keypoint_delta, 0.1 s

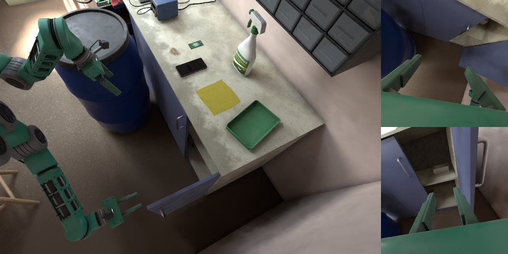R -183 930 94, 86 20 47, 48 0 -88, 41. L -276 639 494, 37 93 3, 46 -15 -88, 104. Base. Camera 1106, 4 90 43, 100 -4 0

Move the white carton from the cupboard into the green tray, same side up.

R501500500 L501500500 B497494540
